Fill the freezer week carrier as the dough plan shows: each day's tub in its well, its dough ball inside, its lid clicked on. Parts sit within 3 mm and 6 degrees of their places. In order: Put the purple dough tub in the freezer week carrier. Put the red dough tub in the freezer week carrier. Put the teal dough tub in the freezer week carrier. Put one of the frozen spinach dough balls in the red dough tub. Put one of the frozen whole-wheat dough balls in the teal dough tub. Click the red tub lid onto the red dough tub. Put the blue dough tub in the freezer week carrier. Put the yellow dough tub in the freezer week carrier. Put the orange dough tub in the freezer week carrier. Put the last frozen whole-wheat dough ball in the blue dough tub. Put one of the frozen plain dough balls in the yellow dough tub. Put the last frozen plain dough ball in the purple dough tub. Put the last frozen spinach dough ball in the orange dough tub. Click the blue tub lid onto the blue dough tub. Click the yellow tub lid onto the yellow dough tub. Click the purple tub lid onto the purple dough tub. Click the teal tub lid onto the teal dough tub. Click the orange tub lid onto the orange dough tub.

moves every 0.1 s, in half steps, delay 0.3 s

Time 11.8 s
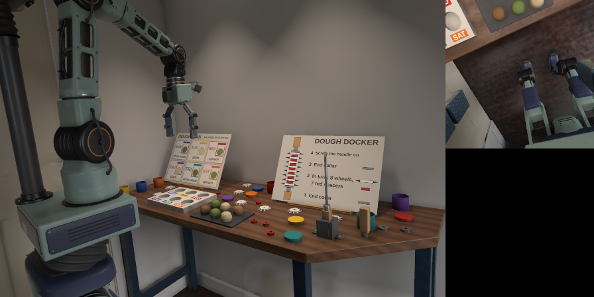C510 R462533521500600499567500426138e418432452

hold
B500499500
B501497500
B503495500
B504492500
B505488500
B506485500
B507483500
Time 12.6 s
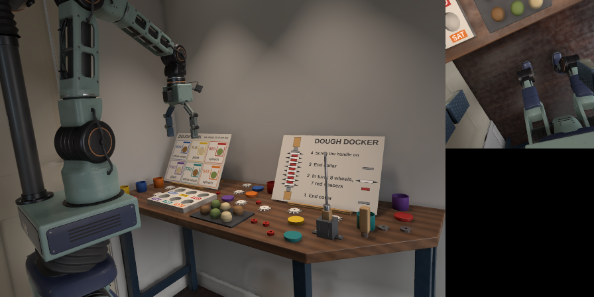C510 R463533520500600499567500426138e419432451

B508481500
B509479500
B510476500
B511474500
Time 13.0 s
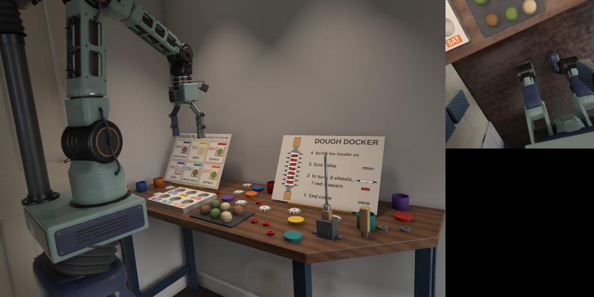C510 R469533517500600499567500426138e425432448

B512472500
B513470500
B514468500
B515467500
